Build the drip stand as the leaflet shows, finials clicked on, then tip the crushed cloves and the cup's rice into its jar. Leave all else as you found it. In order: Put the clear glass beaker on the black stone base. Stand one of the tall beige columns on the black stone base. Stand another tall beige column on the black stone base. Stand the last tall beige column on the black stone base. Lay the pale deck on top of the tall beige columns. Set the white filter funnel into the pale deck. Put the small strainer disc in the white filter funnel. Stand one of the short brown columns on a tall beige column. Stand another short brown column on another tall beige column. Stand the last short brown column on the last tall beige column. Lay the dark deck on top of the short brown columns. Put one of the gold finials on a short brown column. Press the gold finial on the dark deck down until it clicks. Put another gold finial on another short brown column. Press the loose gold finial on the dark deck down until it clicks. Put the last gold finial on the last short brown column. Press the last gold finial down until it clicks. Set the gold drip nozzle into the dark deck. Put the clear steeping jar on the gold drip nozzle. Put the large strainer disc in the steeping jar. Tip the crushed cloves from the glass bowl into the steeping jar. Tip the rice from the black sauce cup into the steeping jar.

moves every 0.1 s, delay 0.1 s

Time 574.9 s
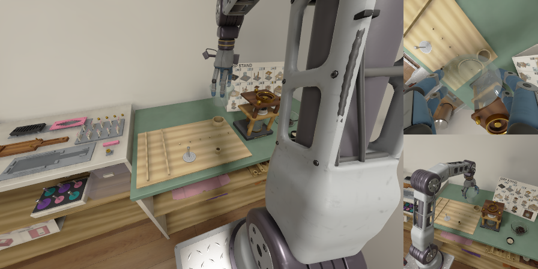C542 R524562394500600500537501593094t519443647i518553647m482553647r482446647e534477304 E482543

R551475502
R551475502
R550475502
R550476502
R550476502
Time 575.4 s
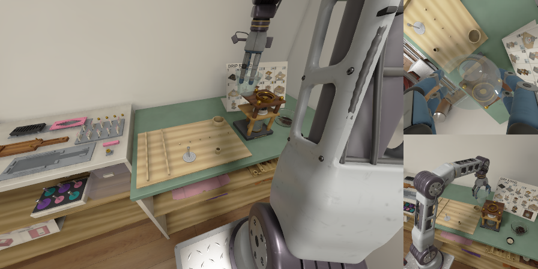C542 R551549396499600500537501593094t519443647i518553647m482553647r482446647e543476302 E482543

R549478502
R543485502
R535496502
R522508501
R510515500
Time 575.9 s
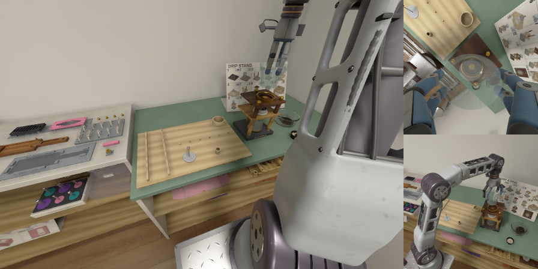C542 R573542397499600500537501593094t519443647i518553647m482553647r482446647e550478305 E482543

R502515500
R500511500
R499506500
R499503500
hold
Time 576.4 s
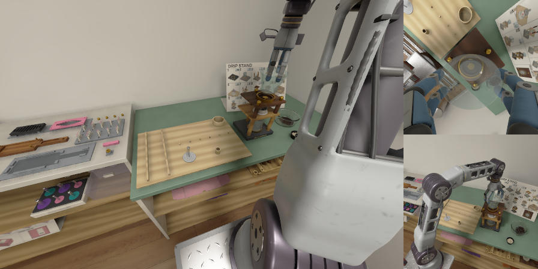C542 R574548397500600500537501593094t519443647i518553647m482553647r482446647e551478306 E482543

hold
hold
R501504500500501501500
R502510501500501502500
R501513501500500502500
R500513500
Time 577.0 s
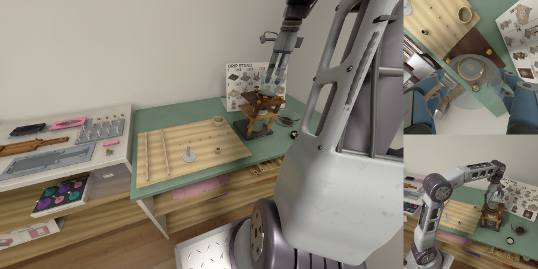C542 R574551397498600500538501593094t519443647i518553647m482553647r482446647e552478306 E482543

R500512500
R501509500
R501504500
R500501500
hold
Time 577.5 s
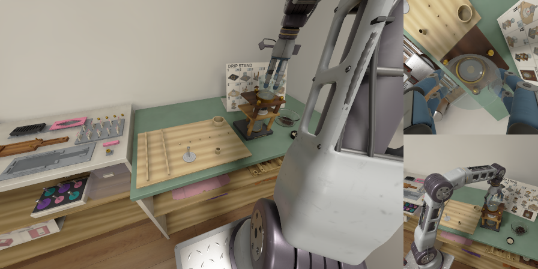C542 R574555397498600500538501593094t519443647i518553647m482553647r482446647e552479307 E482543

hold
Rt500512501i500480500m500480500r500521500
R500499500t500504501i500493501m500493501r500507501
Rt500499500i500501500m500501500r500499500
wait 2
Rt500499500i500500501m500500501r500500501
R500498500t500497500i500502500m500502500r500498500
R500492500t500493500i500507500m500507500r500493500
R500486500t500492499i500512499m500512499r500488499
R500483499i500511499r500488499
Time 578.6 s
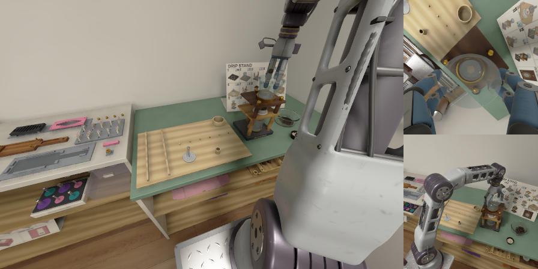C542 R574554397498600500538501593104t519438647i518558647m482558647r482442647e552479307 E482543

R500486500t500498500i500506500m500505500r500494500
R500492500i500501500r500499500
Rr500502500
hold
hold
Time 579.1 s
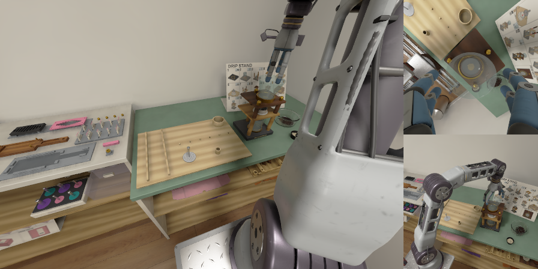C542 R574548397498600500538501593118t519433647i518567647m482567647r482433647e552478306 E482543

R500494500t500503500i500498500m500498500r500502500
R498487499t500506500i500495500m500494500r500505500
R490478494500500499500t500509500i500492500m500491500r500509500
R479475488499500498500t500510500i500490500m500490500r500511500
R467487481499500497500i500489500m500489500r500511500
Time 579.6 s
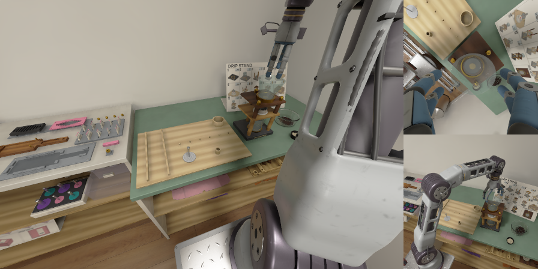C542 R573544396498600500538501593108t519439647i518562647m482562647r482438647e551478305 E482543

R458506476498500496500t500506500i500489500m500489500r500511500
R454515473498500495500t500505500i500489500m500489500r500511500
R454518473498500495500t500505500i500489500m500489500r500512500
R454519474498500495500t500506500i500489500m500488500r500512500
R454519474497500495500t500508500i500488500m500488500r500512500
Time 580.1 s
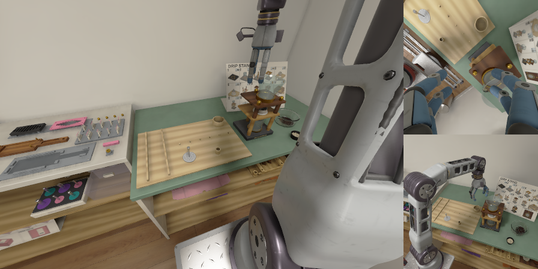C542 R550546382507600497538500593079t519449647i518545647m482545647r482456647e542472292 E482543

R454519474497500495500t500509500i500488500m500488500r500512500
R455519474498500495500t500509500i500488500m500488500r500512500
R454519474498500496500t500508500i500488500m500488500r500512500
R454519474498500496500t500509500i500488500m500489500r500511500
R454519474498500495500t500510500i500494500m500494500r500505500
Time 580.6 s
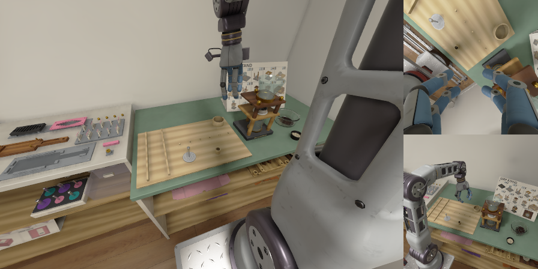C542 R526556368517598492538501593050t519462647i518528647m482527647r482473647e536470284 E482543

R455519474498500495500t500511500i500495500m500496500r500504500
R455520474497500496500t500511500
R455520474497500496500t500503499i500494499m500495499r500505499
R457525475498500496500t500507497i500487496m500487496r500513496
R460531478498501496500t500503500i500500499m500500499r500500501
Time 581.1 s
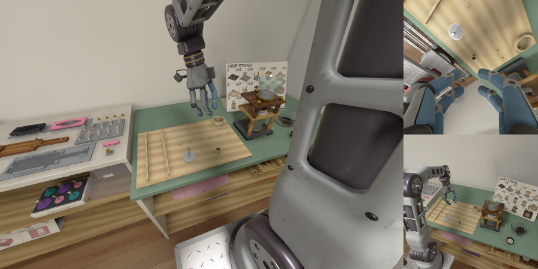C542 R502567354527596489538500593029t519475647i518520647m482520647r482480646e529471284 E482543

R468538482498501497500t500506499i500496499m500495499r500505499
R476543486498500498500t500500501i500507502m500507502r500493502
R485542491499500499500
R492539496
R497531498
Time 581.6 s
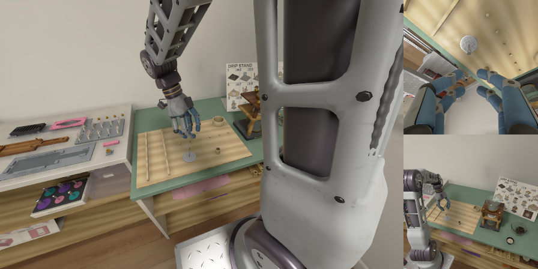C542 R490585346532594486538500592024t519479646i518519646m482519646r482481646e517475291 E482543

R499523500
R500515500
R500510500
R500506500
hold
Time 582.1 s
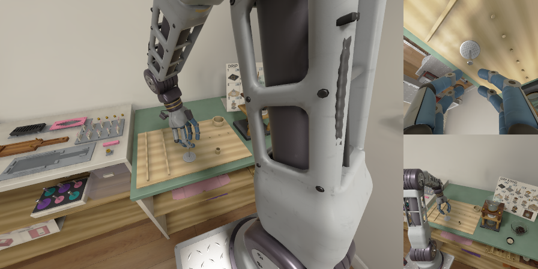C542 R489597346532594486538501592026t519478646i518521647m482521647r482479647e513477297 E482543

hold
R500500500
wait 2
R500505499
R500512499
R500518499
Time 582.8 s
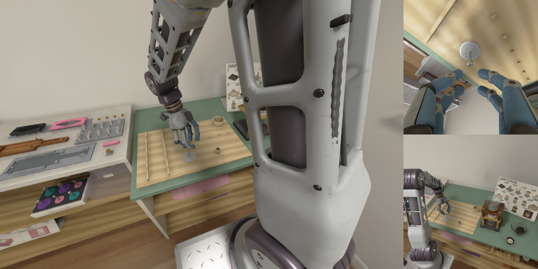C542 R489599346531594486538501592026t519478646i518521647m482521647r482479647e513478297 E482543

R500519499
R500514499
R500507500
R500503500
hold
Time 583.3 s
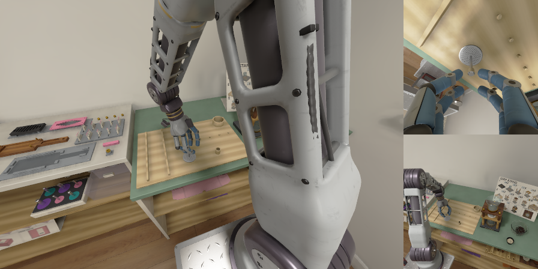C542 R489606345531594486538501592026t519478646i518521647m482521647r482479647e510480301 E482543

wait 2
Rt500503500i500497500m500497500r500503500
R500501500t500506500i500493500m500493500r500507500
Rt500509500i500490500m500490500r500510500
Rt500504500i500495500m500495500r500505500
Rt500504500i500495500m500495500r500505500
Rt500501500i500497499m500498499r500502499
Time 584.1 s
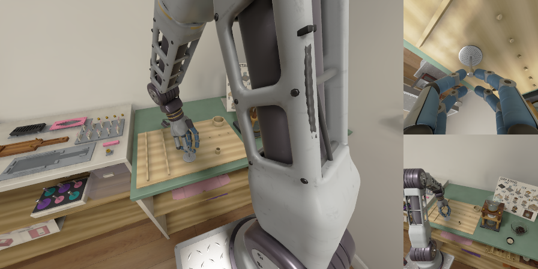C542 R489606345531594486538501592012t519486646i518514647m482514647r482486647e510480301 E482543

Rt500507497i500488495m500489495r500511495
Rt500513494i500480490m500481491r500519491
Rt500516492i500476488m500479489r500521489
Ri500478489m500484492
Rt500516493i500478489m500484492
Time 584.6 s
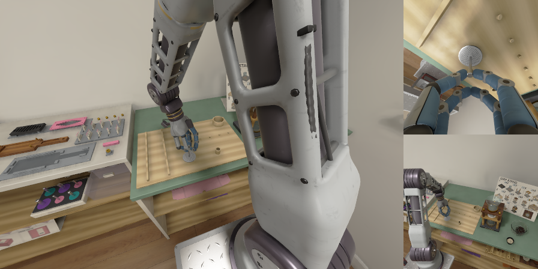C542 R489606345531594486538501592007t519488646i518511646m482505643r482495643e510480301 E482543

hold
hold
R500494500
R500486500
R502473501
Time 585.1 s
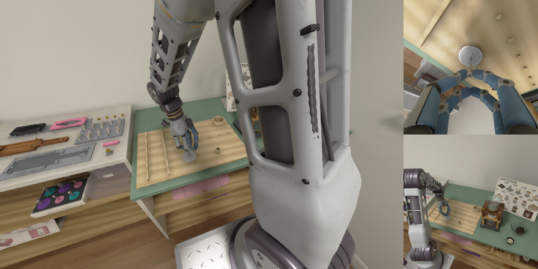C542 R489605345531594486538501592007t519488646i518511646m482505643r482495643e510480301 E482543

R505462503
R511454506500500499500
R518453510
R525455515
R531460518
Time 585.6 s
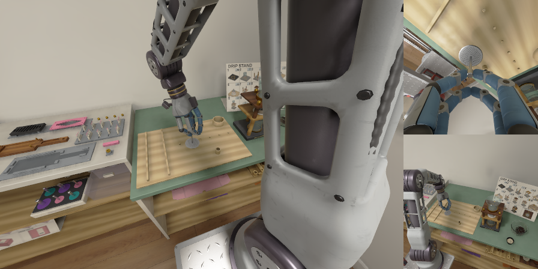C542 R495583349532594487538500592007t519488646i518511646m482505643r482495643e518474292 E482543

R536464520
R538467521
R539468522
R539468522500499500500
R539468522
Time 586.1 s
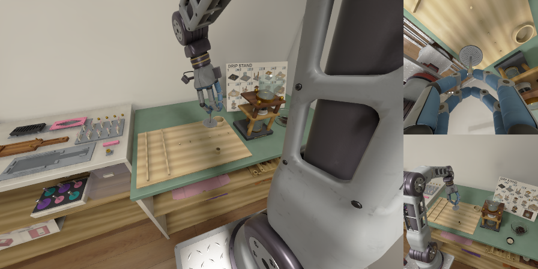C542 R514565360531594486538501592007t519488646i518511646m482505643r482495643e528472287 E482543

R539469522
R539468522
R539468521
R539468521
R538469522
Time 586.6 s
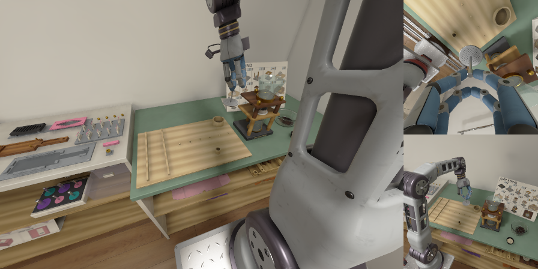C542 R534548371531594487538501593007t519488646i518511646m482505643r482495643e534471288 E482543

R538469522
R539468522
R539468522
R539469522
R538468521
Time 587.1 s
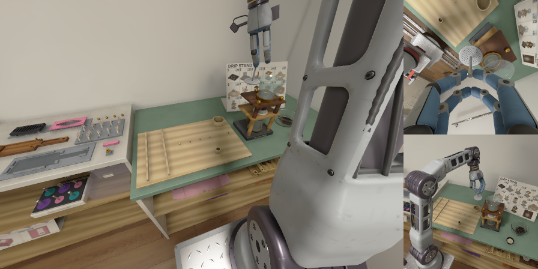C542 R555531383530594487537501593007t519488646i518511646m482505643r482495643e538473296 E482543

R539469522
R540478523
R539490522499500500500
R529508516
R516523509
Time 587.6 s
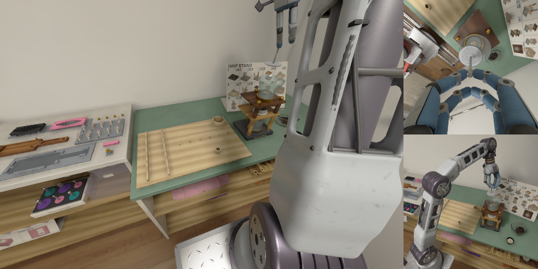C542 R575520394530594486538502593007t519488646i518511646m482505643r482495643e545480310 E482543

R506526503
R502522501
R500515500
R500510500
R500506500
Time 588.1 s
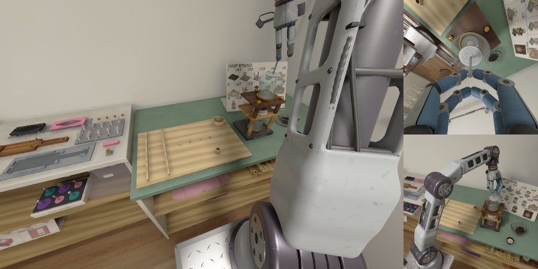C542 R578531396530594486537502593007t519488646i518511646m482505643r482495643e547481312 E482543

R500503500
hold
hold
R500504500
R500509500
